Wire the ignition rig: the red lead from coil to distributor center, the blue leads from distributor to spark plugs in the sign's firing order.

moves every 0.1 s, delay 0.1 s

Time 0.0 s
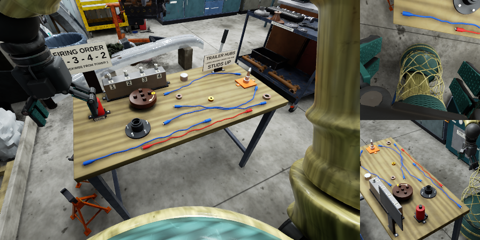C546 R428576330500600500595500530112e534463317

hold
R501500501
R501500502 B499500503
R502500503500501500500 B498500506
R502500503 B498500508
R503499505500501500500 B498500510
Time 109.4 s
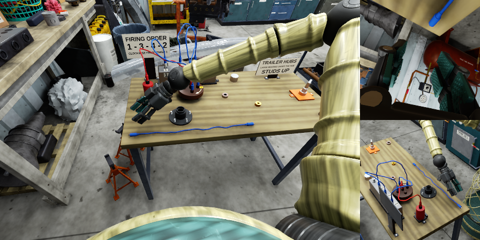C546 R454622379423562485525508404052e604531363

R480528491493510505500e486523514
R488523497496507503500e491519510
R495513499e496512505
hold
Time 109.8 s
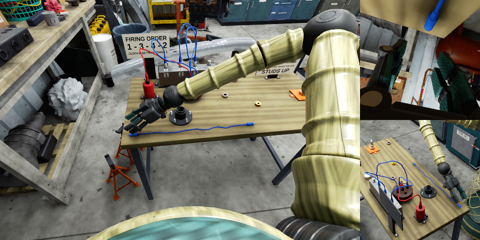C546 R446633375418556491511500401052e597540369

R500500500500500500500
hold
R499501500500500500491
R500506500
R500512499500499500485
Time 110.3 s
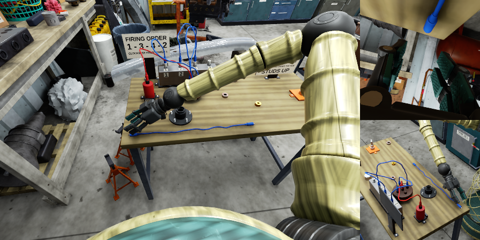C546 R446634375418556491511500401049e597541369

R500517499
R500520500
R501519500
R500515500
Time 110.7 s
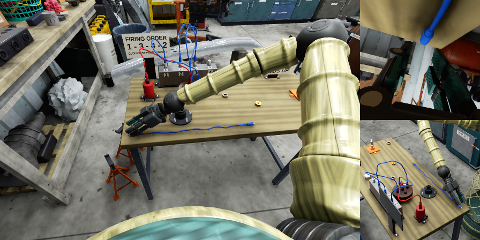C546 R446641375418556490512500401034e596547371

R500510499
R500506499
hold
hold
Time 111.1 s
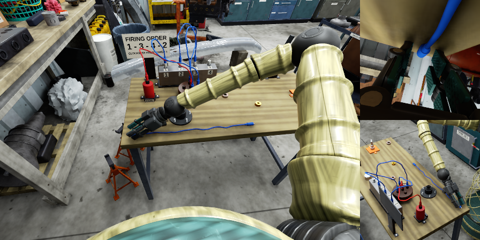C546 R447645375417556490512500401034e596551372

R500502500499500499466
hold
hold
R500502498500500500500
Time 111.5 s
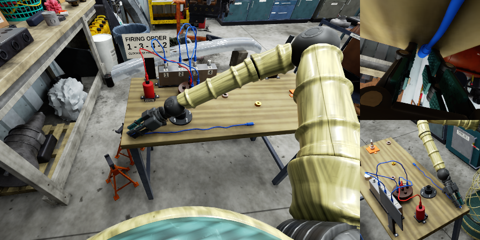C546 R447645376418556490512500401015e596551372

hold
hold
R500492499500498498500
R500480500500497496500
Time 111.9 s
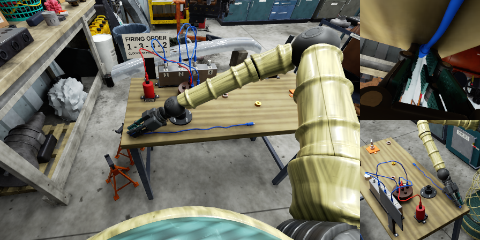C546 R447645376417556491512501401015e596551372

R501466503502494493500e488454492
R502459505504490489500e483442488
R503460507506488486500e477440486
R502465508507488486500
